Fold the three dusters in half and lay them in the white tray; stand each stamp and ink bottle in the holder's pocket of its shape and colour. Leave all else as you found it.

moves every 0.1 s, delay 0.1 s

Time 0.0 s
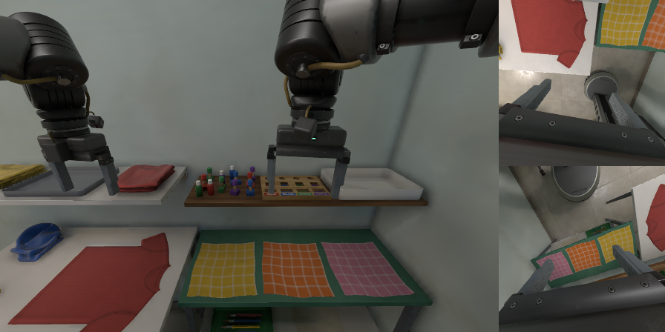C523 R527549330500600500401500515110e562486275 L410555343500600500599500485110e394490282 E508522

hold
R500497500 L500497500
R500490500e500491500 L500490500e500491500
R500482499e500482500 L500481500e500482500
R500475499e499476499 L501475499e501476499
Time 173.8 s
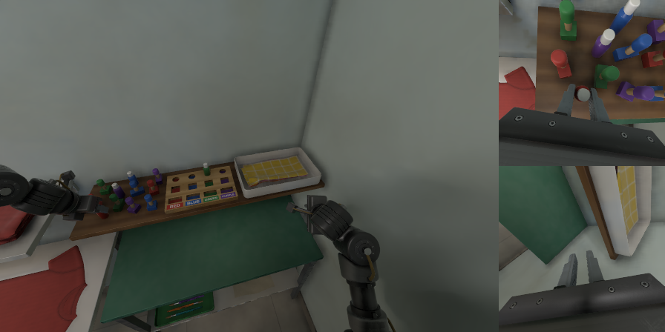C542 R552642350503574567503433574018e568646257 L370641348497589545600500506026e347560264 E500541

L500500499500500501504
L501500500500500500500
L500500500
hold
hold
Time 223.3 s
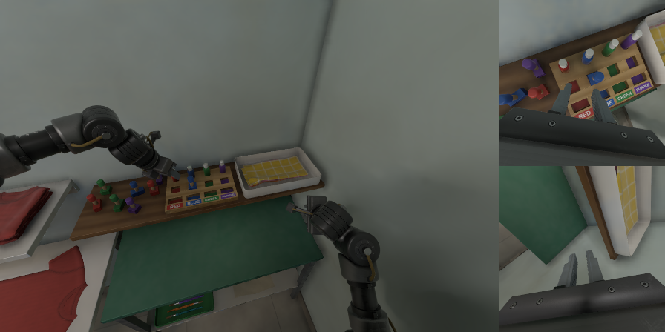C542 R552642350503574567503433574018e569646257 L429622373516589542594499465038e373554303 E500541

L475500487500505500500
L475500487500505500500
L475500487500504500500
L476500487500504500500
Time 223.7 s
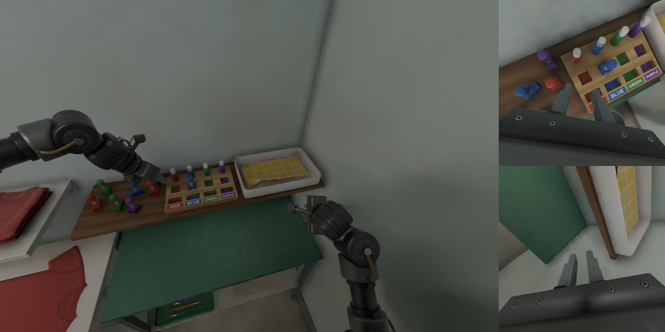C542 R552642350503574567503433574018e568646257 L419622367519589541591500459038e365554294 E500541

L476500487500504500500
L477500487499504500500
L477500488499503500500
L477502488500502500500
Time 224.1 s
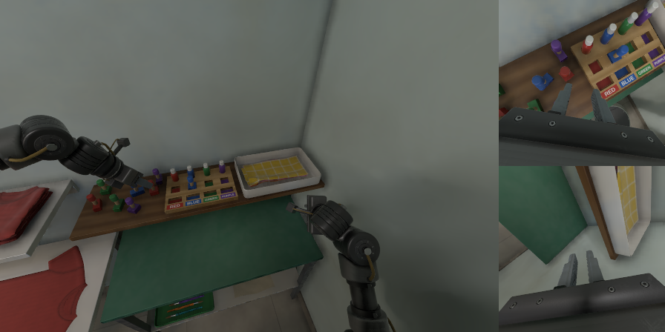C542 R552642350503574567503433574018e568646257 L409622362521589540589500454038e358554286 E500541

L477505488500502500500
L480507489500502500500
L483508491
L487508493500501500500
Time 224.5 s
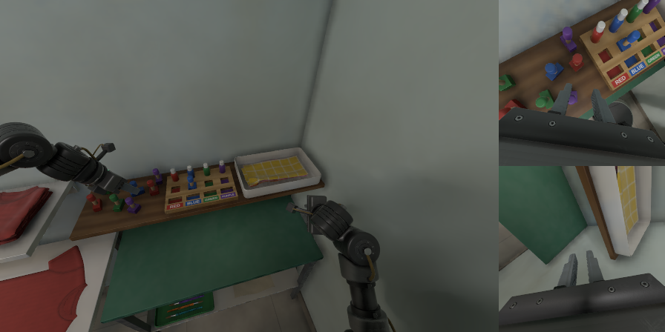C542 R552642350503574567503433574018e568646257 L400624357522589539587499451038e353555278 E500541

L491506495
L495504497
hold
hold
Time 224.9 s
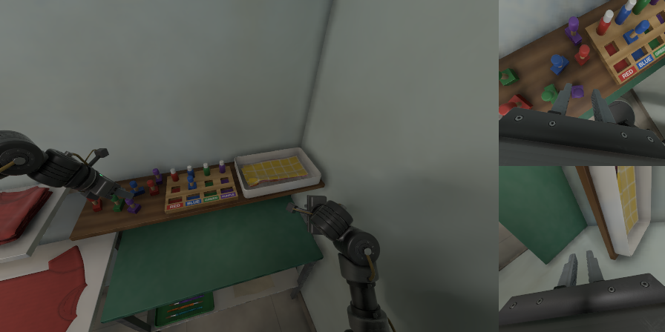C542 R552642350503574567503433574018e568646257 L396627355523589539587499451038e351556274 E500541

hold
L500502500
L500505500e500498500
L499508500
L499510500
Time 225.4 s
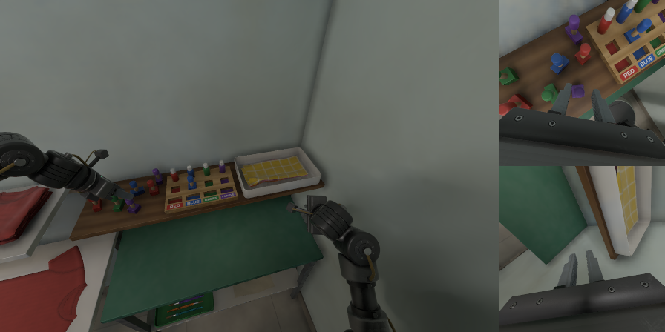C542 R552642350503574567503433574018e569646257 L395628355523589539587499451038e351557274 E500541

L500513500
L500512500
L499512500
L499511500
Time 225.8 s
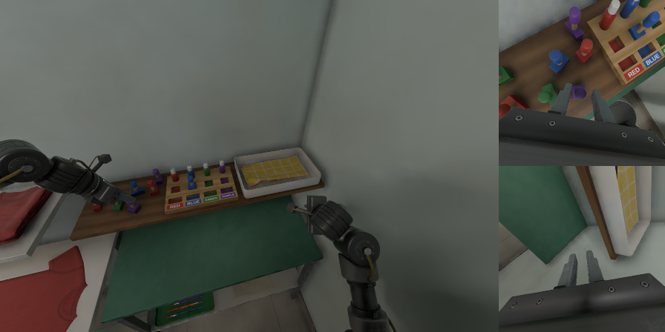C542 R552642350503574567503433574018e569646257 L395633355523589539587499451038e351558275 E500541

L500510500501501500500
L500508500
L500506500
L500504500
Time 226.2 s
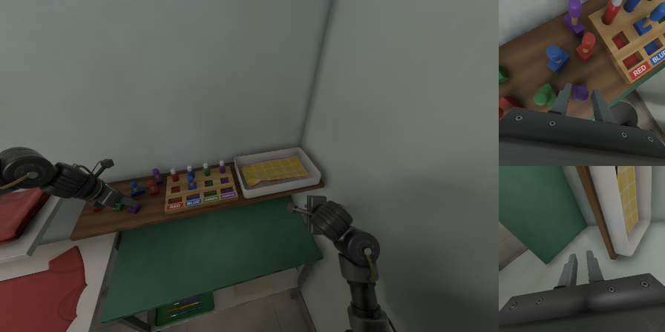C542 R552642350503574567503433574018e569646257 L395637355523589539587500450038e351560274 E500541

hold
hold
hold
L500500500500500501495
hold
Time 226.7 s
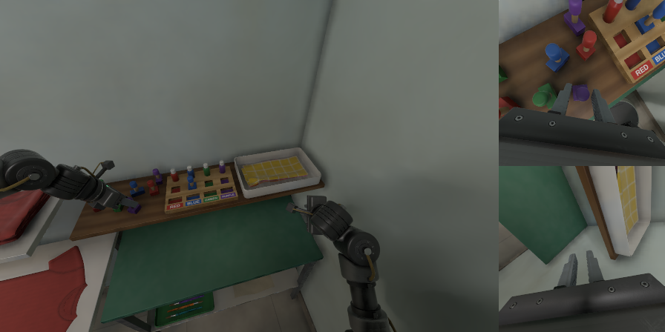C542 R552642350503574567503433574018e569646257 L395638355523589539587500450038e351560274 E500541

L500500500500500500495
L500499500500500500495
hold
hold
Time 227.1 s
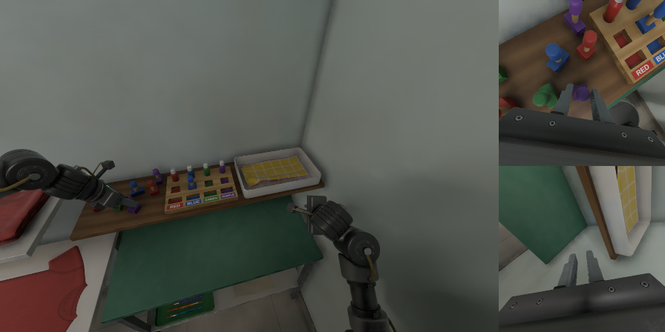C542 R552642350503574567503433574018e569646257 L395638355523589539587500450033e351560275 E500541

L501500499500500500495
hold
L500500500500500500495
L500500500
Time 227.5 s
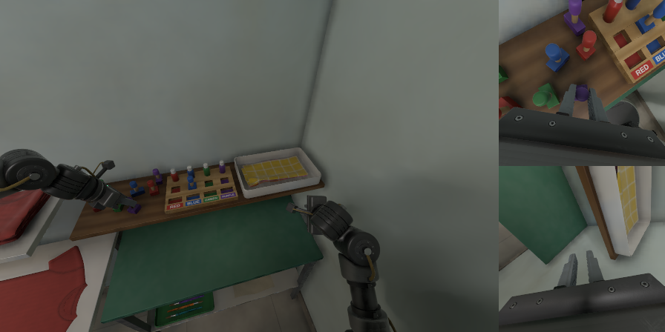C542 R552642350503574567503433574018e569646257 L395638355522589540587500450023e351560275 E500541

L500500500500500500495
L500500500500500500504
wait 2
L500495500
L500488499
L500481499500500501500
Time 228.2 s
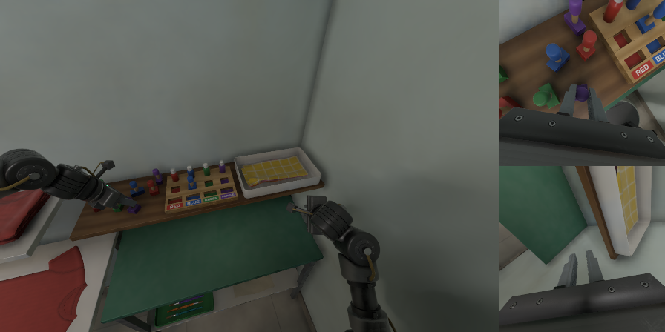C542 R552642350503574567503433574018e569646257 L395637355522589539587500450022e351560275 E500541

L501476500
L502473500
L503473501500499501500
L505474502
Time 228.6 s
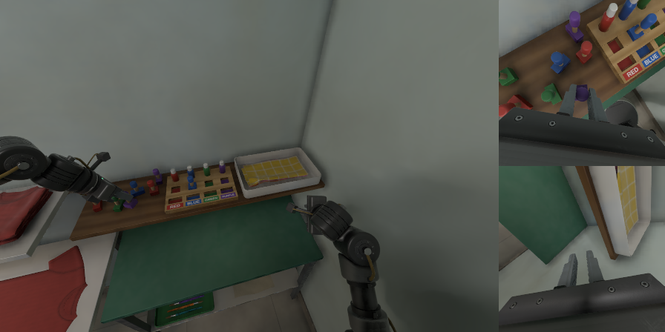C542 R552642350503574567503433574018e569646257 L395628355522589540587501450022e351557274 E500541

L509475504499499500500
L513479506499498500500e507488512
L517485507500496500500
L521490509500495500500
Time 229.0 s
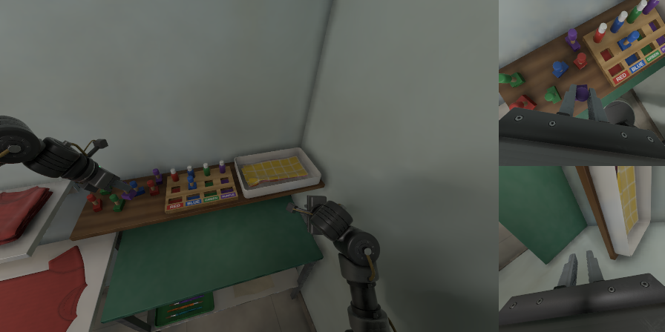C542 R552642350504574567503433574018e569646257 L398618356520590539588501452022e353553277 E500541

L524494510500494500500
L525496511500494500500
L525498510500495500500
L524499510500496500500
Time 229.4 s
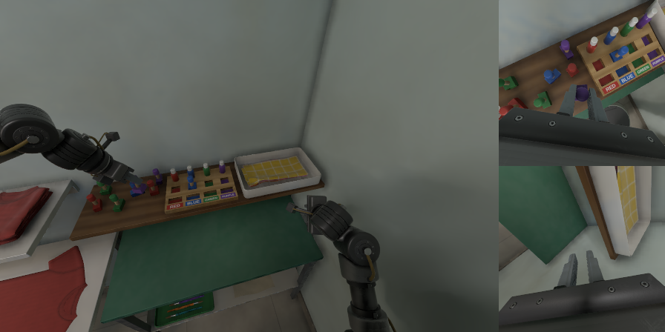C542 R552642350504574567503433574018e569646257 L407615360517590541591501459022e357551285 E500541

L524499510500496500500
L524500510500496500500
L524500510500496500500
L524500510500496500500e518495519
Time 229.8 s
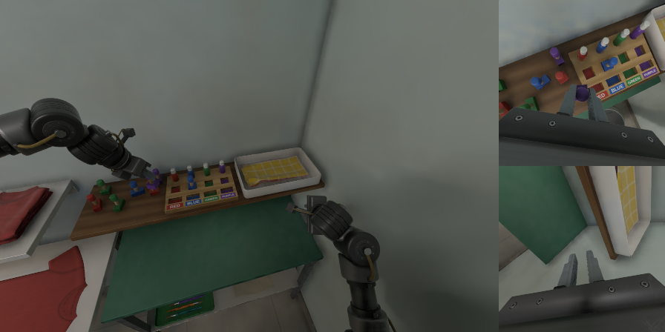C542 R552642350504574567503433574018e569646257 L417615365515590542594501465022e364550294 E500541

L524500510500497500500
L524499510501497500500
L524499510501497500500
L525499510500497500500
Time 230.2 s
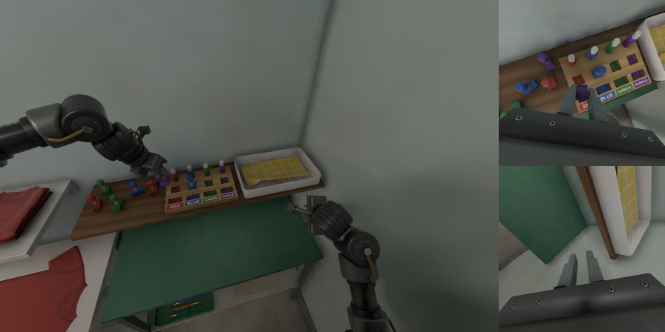C542 R552642350504574567503433574018e569646257 L427615369512590543595501469022e372549301 E500541

L524500510500497500500
L524500510500497500500
L524500510500497500500
L524499510500497500500
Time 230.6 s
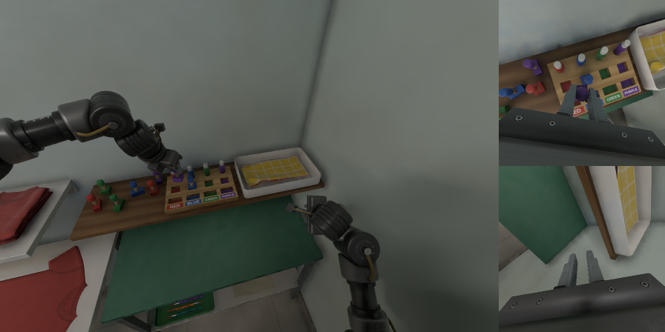C542 R552642350504574567503433574018e569646257 L437615373511589543596501473022e381549309 E500541

L524500510500497500500e525495515
L525500510500497500500e526491514
L524499510500497500500e527487513
L524499509501497500500e526492512
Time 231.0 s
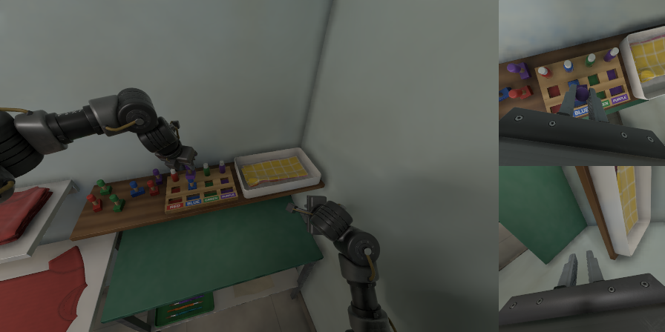C542 R552642350504574567503433574018e569646257 L448615377509590543597501478022e391547315 E500541

L523499509501496500500e526495511
L523500509500496500500
L523500510500497500500
L524501510500496500500
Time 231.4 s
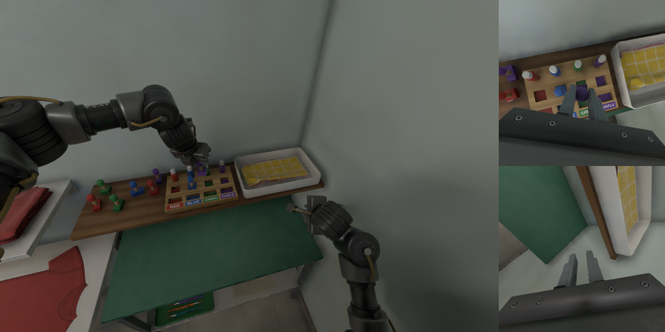C542 R552642350503574567503433574018e568646257 L457615382506589544599501483022e402544320 E500541

L524503510500495500500
L525505510500495500500
L524508510501496500500
L520512508
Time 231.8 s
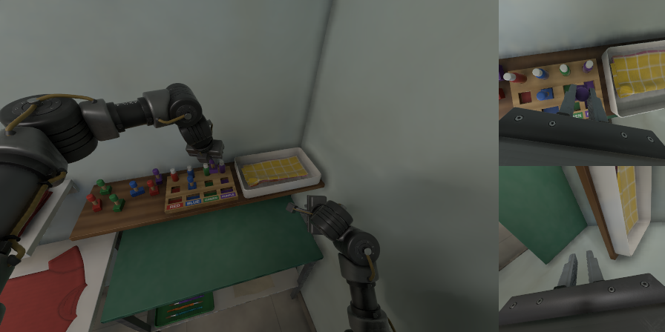C542 R552642350504574567503433574018e568646257 L467616386504590544599501489022e414545324 E500541

L514516506500499500500
L509521504
L505524502
L502523500
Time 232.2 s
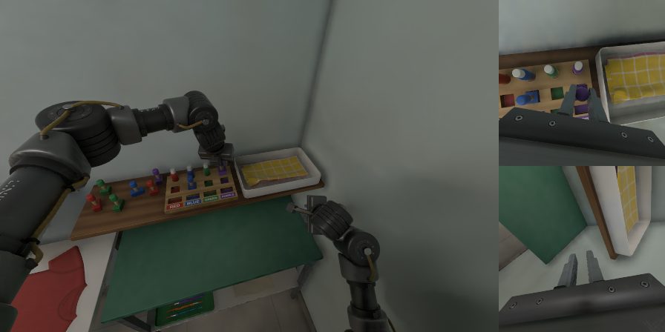C542 R552642350503574567503433574018e568646257 L474622389502590544600502492022e422549325 E500541

L500518500
L500513500
L500509500
L500505499
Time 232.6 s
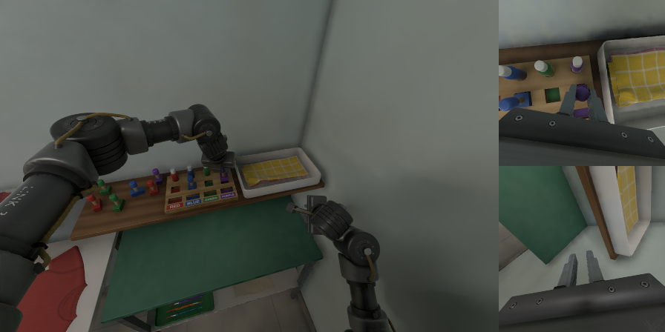C542 R552642350503574567503433574018e568646257 L475631389503590544600501491022e423555326 E500541

hold
hold
hold
L500501500500499500500
L500503501500498500500
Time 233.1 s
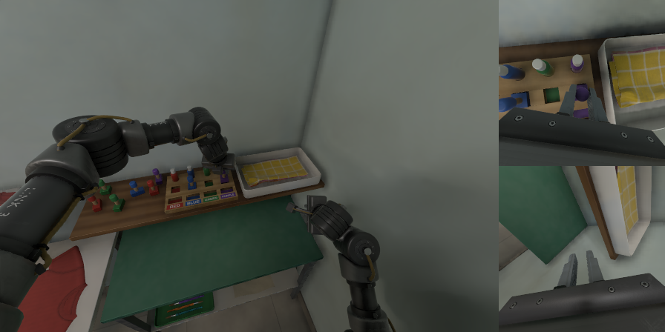C542 R552642350503574567503433574018e568646257 L474632389502590544600502491022e423556326 E500541

L500503500
L500502500500499500500
L500502500
L500503500
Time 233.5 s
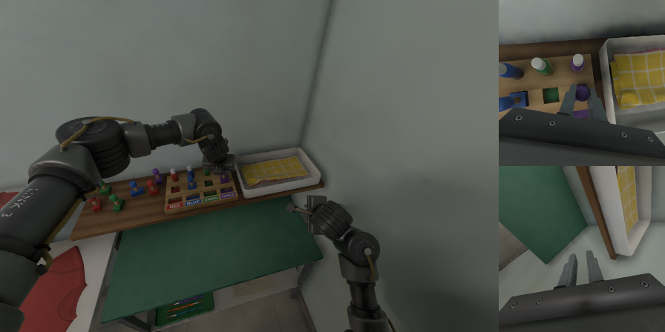C542 R552642350503574567503433574018e568646257 L474633389502590544600502493022e424556326 E500541

L500503500
L500504500
L500504500
L500504499
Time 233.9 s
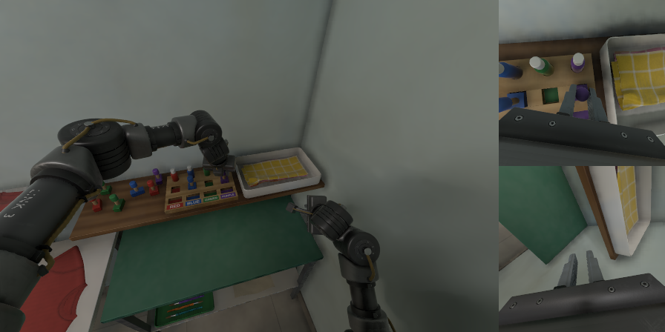C542 R552642350503574567503433574018e568646257 L474635389502590544600502493022e424557326 E500541

L500504499
L500503499
L500502500
L500503500
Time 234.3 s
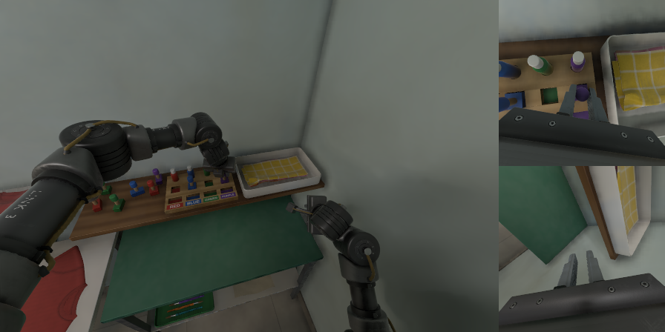C542 R552642350503574567503433574018e568646257 L475636389502589545600502493022e424558326 E500541

hold
hold
L500503500499500500516
hold
hold
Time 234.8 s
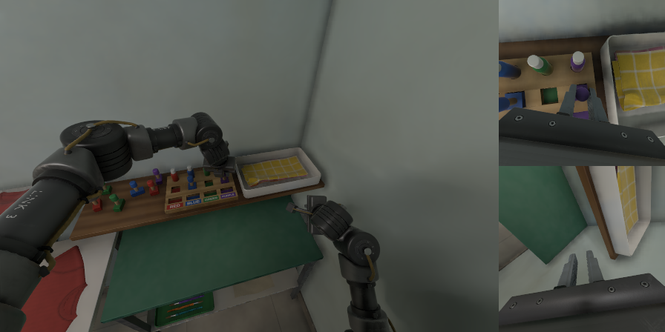C542 R552642350503574567503433574018e568646257 L475636389501590544600502494025e425558326 E500541

L500501500
hold
hold
L500498499
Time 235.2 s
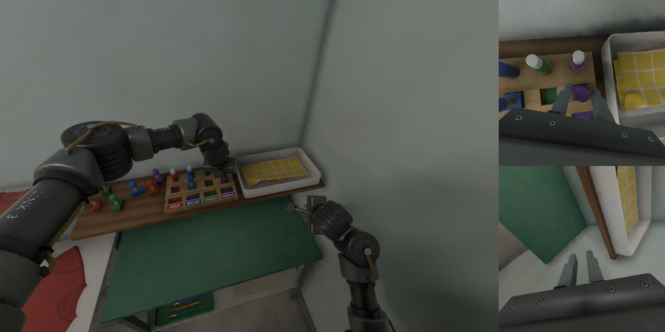C542 R552642350503574567503433574018e568646257 L474637389501590544600502494038e425559326 E500541

L500493500
L500487501
L499480500501499500500
L496475499501498499500
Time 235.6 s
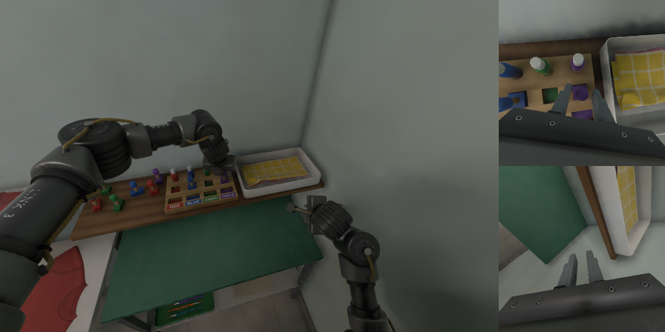C542 R552642350503574567503433574018e568646257 L474633389501590544600502494038e424557326 E500541

L489476498
L481481496500498499500
L475486495500499499500
L471490496
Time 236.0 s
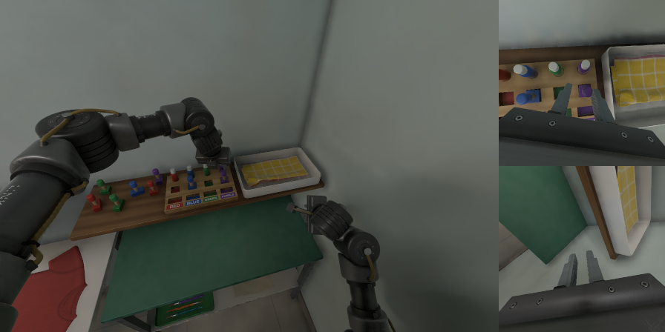C542 R552642350503574567503433574018e568646257 L469624388501589545600500496038e419552325 E500541

L471495495500501500500
L472498495e473495492
L473500495
L472500495
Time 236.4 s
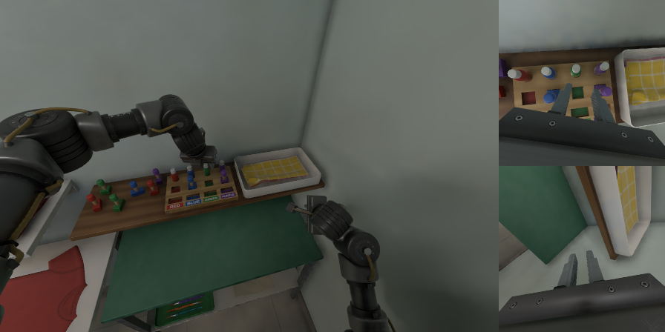C542 R552642350503574567503433574018e568646257 L457622386502589545600500495038e408550322 E500541

L471500495500501500500
L470500495
L471500495
L471500494
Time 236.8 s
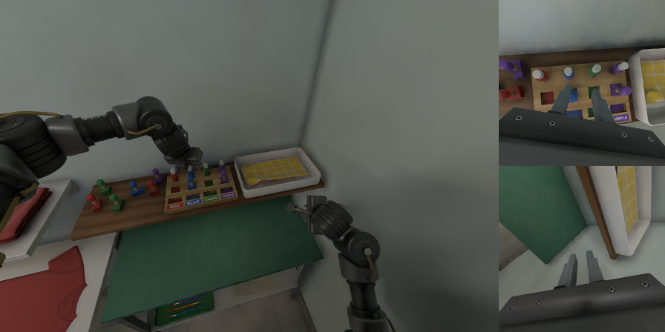C542 R552642350503574567503433574018e568646257 L445622384502589545600500494038e397551318 E500541

L471500494500501500500
L471500494
L471500495
L471500495e479497486
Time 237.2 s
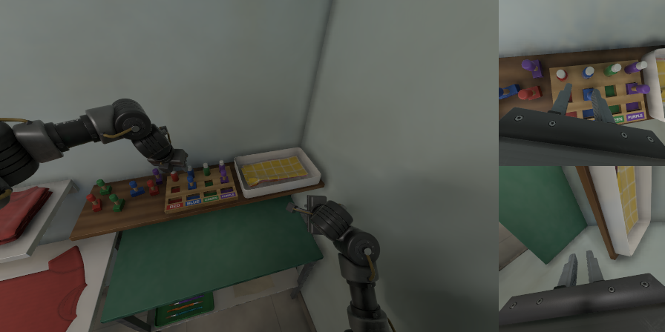C542 R552642350503574567503433574018e568646257 L433622382503589545600500493038e386551313 E500541

L471500495
L471499495
L472499495500501500500
L473500495
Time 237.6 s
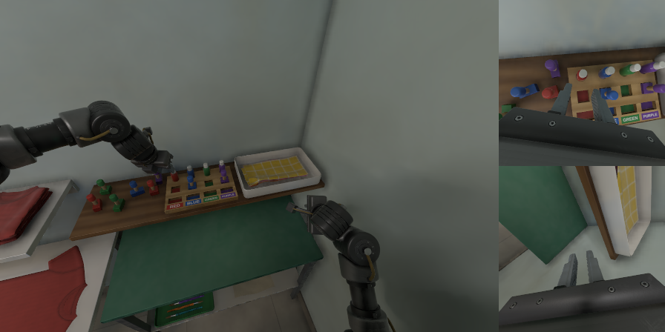C542 R552642350503574567503433574018e568646257 L421622379503589545600500493038e378551307 E500541

L473503495
L474506495
L477508496
L482509496
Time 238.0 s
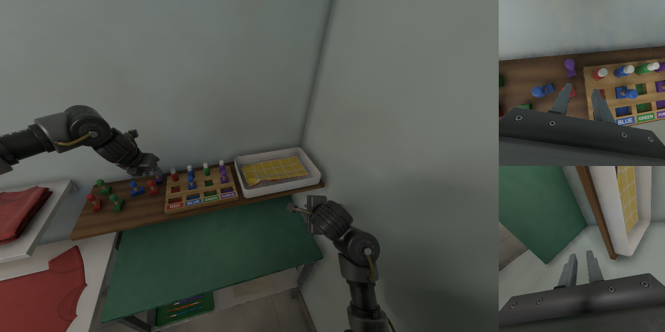C542 R552642350503574567503433574018e568646257 L410624377503589545600500493038e371552300 E500541

L487508497
L491505498
L496502500500501500500
hold
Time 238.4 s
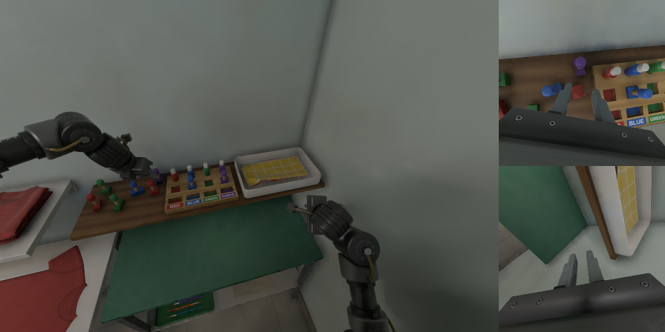C542 R552642350503574567503433574018e568646257 L405626376503589545600500492038e367554297 E500541

L500500500
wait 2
L500502499
L500505499
L500509500
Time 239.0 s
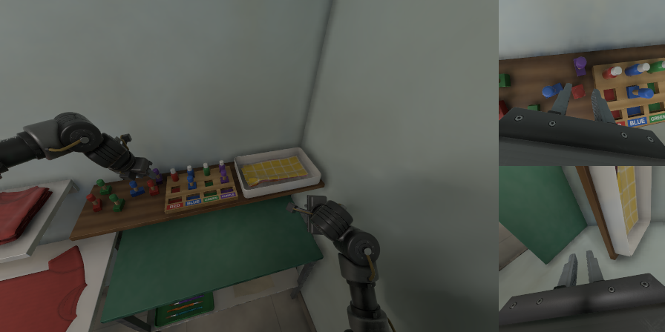C542 R552642350503574567503433574018e568646257 L405627376504589545600500492038e367554297 E500541

L500511500
L500512500
L500511500e501501501
L500511500e501502501
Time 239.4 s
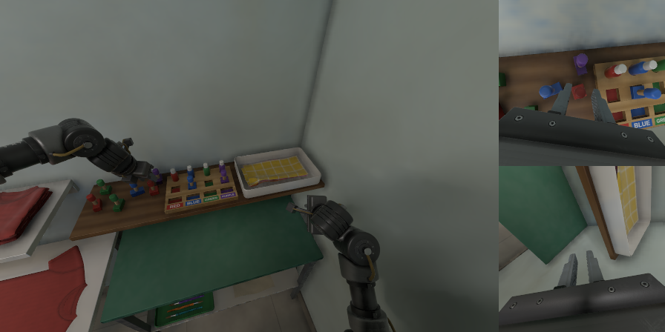C542 R552642350503574567503433574018e568646257 L405631376504589545600500492038e367557297 E500541

Re502499500 L500511500
L500510500
L500508500
L500506499
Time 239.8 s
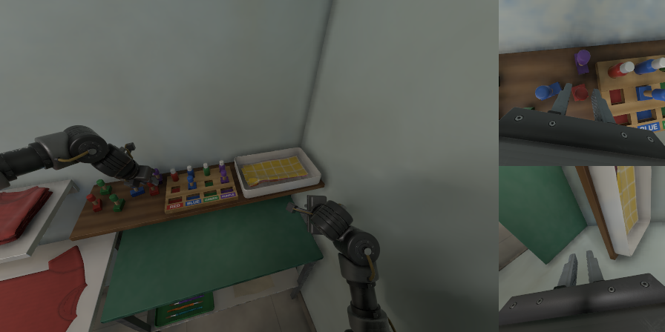C542 R552642350503574567504433574018e569646257 L405636377504589545600500492038e367558297 E500541

L500504499
L500502500
hold
hold
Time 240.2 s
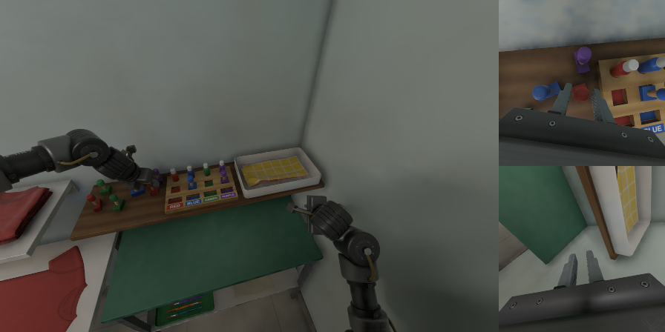C542 R552642350503574567503433574018e569646257 L405638376504589545600500492038e367559297 E500541

hold
L500500500500500500495
hold
L500500499500500500495
L501500499500500500495
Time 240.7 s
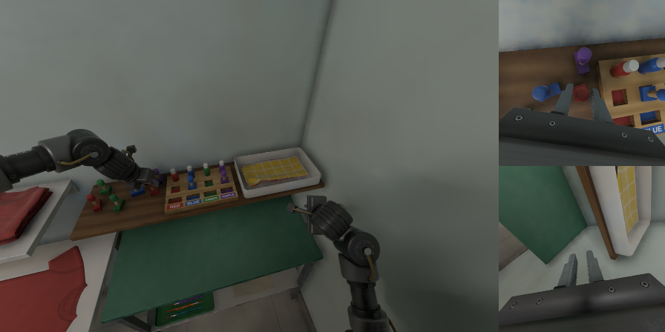C542 R552642350503574567503433574018e569646257 L405638377504589545600500492033e367559297 E500541

L500500500500500500495
L500500500500500500495
L500500500500500500495
L500499500500500500495
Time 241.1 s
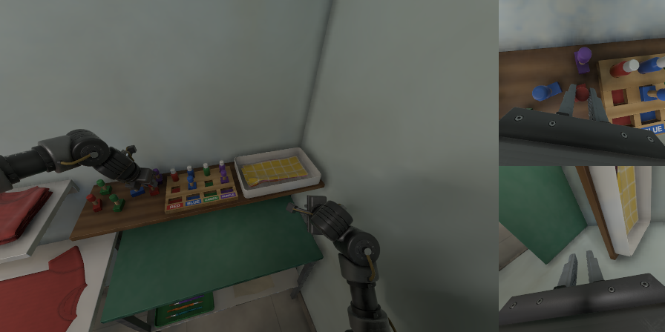C542 R552642350503574567503433574018e569646257 L405638376504589545600500492023e367559297 E500541

hold
L500500500500500500495
L501500500500500500504
hold
hold
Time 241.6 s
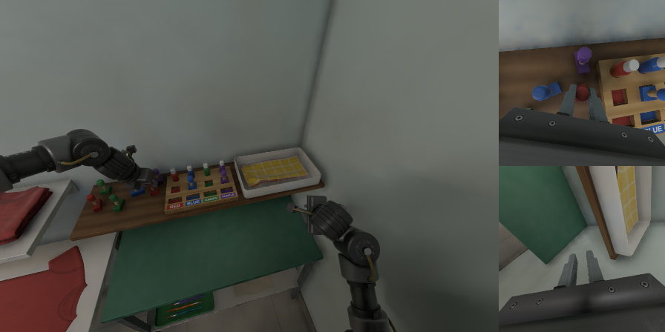C542 R552642350503574567503433574018e569646257 L405638376504589545600500492022e367559297 E500541

hold
L500496499
L500492499
L500487500
L501484500
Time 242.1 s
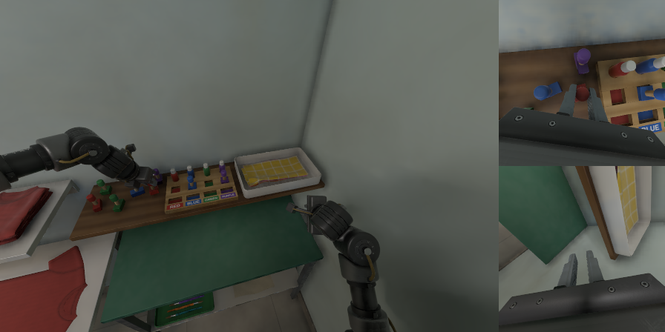C542 R552642350503574567503433574018e569646257 L405636376504589545600500492022e367559297 E500541

L503483500
L506485499
L510487500500501500500
L513489500500502500500
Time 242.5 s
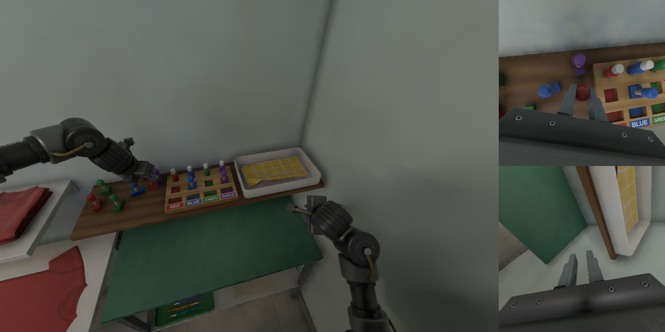C542 R552642350503574567503433574018e569646257 L407629376504589545600500492022e367556297 E500541

L516491500500503500500
L517494500500505500500
L517496500500506500500
L518497500500507500500
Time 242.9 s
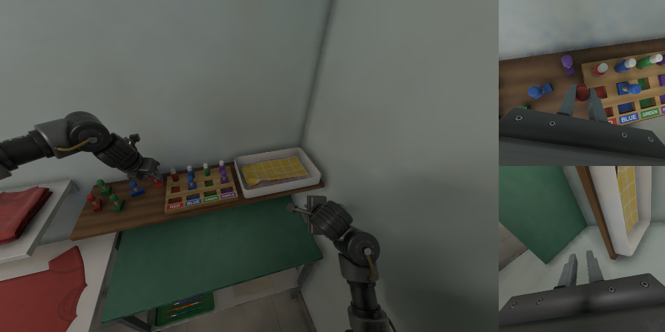C542 R552642350503574567503433574018e569646257 L413626376506589545599500486022e369554299 E500541

L518499500500507500500
L518501500500507500500
L518502500500506500500
L518503500500504500500e508499507
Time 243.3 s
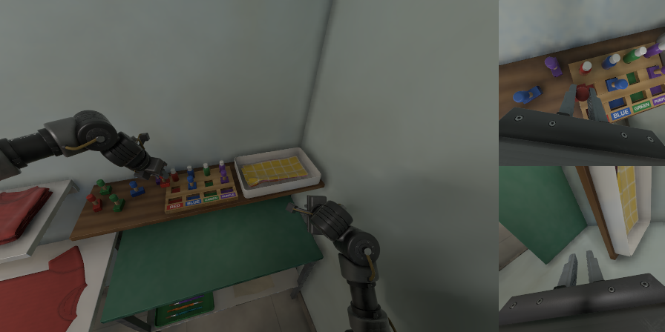C542 R552642350503574567503433574018e569646257 L420626376511589544597500476022e372554302 E500541

L516506499500502500500e507500508
L514508499
L510510499
L504510500
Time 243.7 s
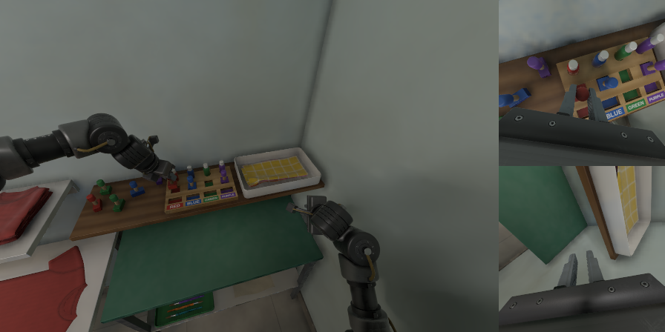C542 R552642350503574567503433574018e569646257 L427629376512589544596500473022e375555304 E500541

L500508500
L499506500
hold
hold
